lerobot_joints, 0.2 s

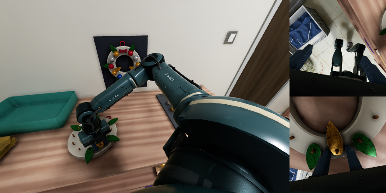R joints 99 36 -118 108 -90 66 79, 419 -144 37, 0 0 -100, -13 -99 0, 35. L joints 140 49 -108 110 -54 98 -121, 362 206 346, 0 0 -100, 0 -100 0, 110. Torso joints 342. Base. Head -50 35. Camera 86 -67 507, 53 -63 -57, -77 -64 0
{"right_j1.pos": 98.8, "right_j2.pos": 35.6, "right_j3.pos": -118.2, "right_j4.pos": 108.4, "right_j5.pos": -90.5, "right_j6.pos": 66.2, "right_j7.pos": 78.7, "right_grip.pos": 32, "left_j1.pos": 139.6, "left_j2.pos": 49.0, "left_j3.pos": -108.2, "left_j4.pos": 110.4, "left_j5.pos": -53.5, "left_j6.pos": 98.4, "left_j7.pos": -121.1, "left_grip.pos": 100, "t1.pos": 341.7, "forward.pos": 0.0, "left.pos": 0.0, "turn_left.pos": 0.0, "pan.pos": -50.1, "tilt.pos": 35.1}

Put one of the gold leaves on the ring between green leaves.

{"right_j1.pos": 99.4, "right_j2.pos": 35.8, "right_j3.pos": -117.9, "right_j4.pos": 108.7, "right_j5.pos": -89.9, "right_j6.pos": 66.7, "right_j7.pos": 78.6, "right_grip.pos": 40, "left_j1.pos": 139.6, "left_j2.pos": 49.1, "left_j3.pos": -108.3, "left_j4.pos": 110.5, "left_j5.pos": -53.6, "left_j6.pos": 98.4, "left_j7.pos": -121.0, "left_grip.pos": 100, "t1.pos": 341.8, "forward.pos": -0.1, "left.pos": 0.0, "turn_left.pos": 0.0, "pan.pos": -50.1, "tilt.pos": 35.1}
